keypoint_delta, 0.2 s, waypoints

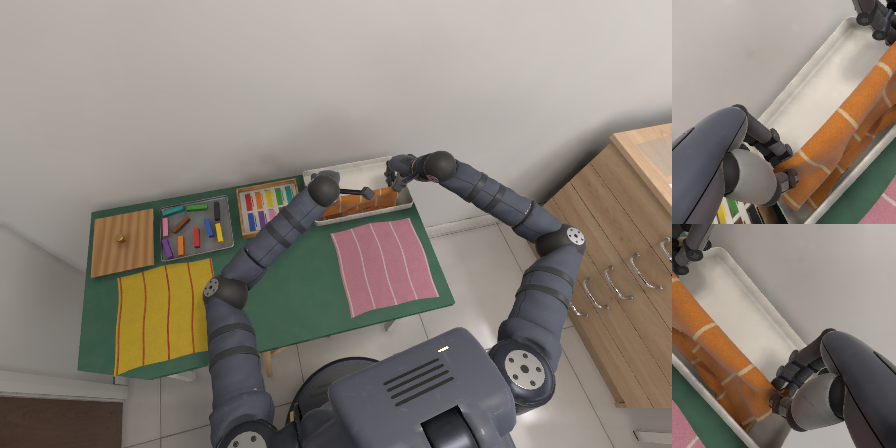R 196 833 579, 1 100 0, -52 0 86, 1, tips 15 38 124, 21 55 125, 4 53 125, -13 49 122, -28 51 110. L 16 842 534, 0 100 0, -6 0 -100, 1, tips 15 -38 124, 21 -53 126, 4 -56 125, -13 -49 122, -28 -51 109. Base. Camera 924, 3 88 47, 100 -3 0

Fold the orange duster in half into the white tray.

R500501500498500504503500496t500501500i500500500m500499500r500500500l500500500 L500503500501500505500500496t500499500i500501500m500500500r500499500l500500500 B500500500
